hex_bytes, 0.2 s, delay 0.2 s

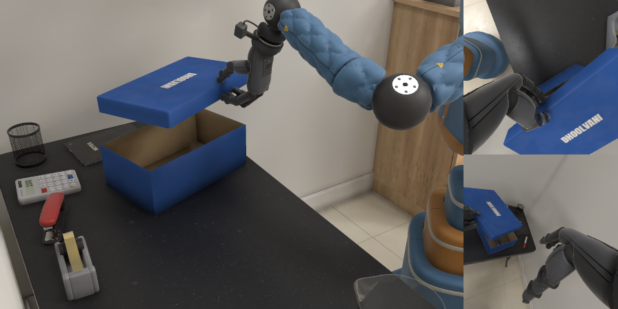R 177 203 1301, 0 100 0, -96 0 27, 96, tips 17 -13 122, 29 106 123, 6 107 125, -18 107 121. L -24 420 1058, -73 43 53, -34 -90 27, 23, tips 17 -27 123, 25 -66 125, 6 -68 126, -14 -62 120. Camera 685, -1 49 87, 100 2 0

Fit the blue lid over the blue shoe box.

8007F87FC8008008000008008008008008008008008008008008008007E384685781578B844E95800800800800800800800800800800800800
